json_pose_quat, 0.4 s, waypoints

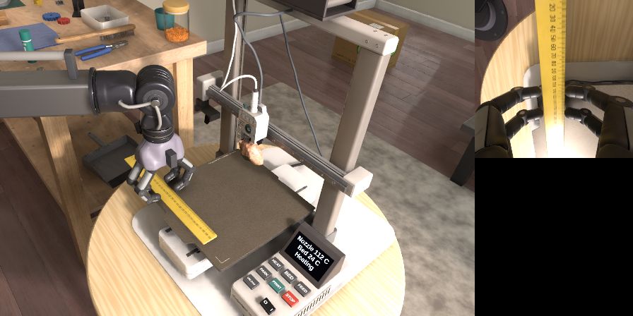R 448 682 0, 0 0 -100, 0 100 0, 32, tips 18 -25 130, 18 23 130, -18 23 130, -18 -24 130. Camera 1001 379 603, -57 53 -63, 64 76 6
{"arm": {"position": [0.448, 0.682, 0.000], "rotation": [0.000, 0.000, -1.000, 0.000], "gripper": 0.032, "thumb": [0.018, -0.025, 0.130], "index": [0.018, 0.023, 0.130], "middle": [-0.018, 0.023, 0.130], "ring": [-0.018, -0.024, 0.130]}}

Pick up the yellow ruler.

{"arm": {"position": [0.449, 0.682, 0.000], "gripper": 0.039, "thumb": [0.018, -0.029, 0.131], "index": [0.018, 0.029, 0.131], "middle": [-0.018, 0.029, 0.131], "ring": [-0.018, -0.029, 0.131]}}
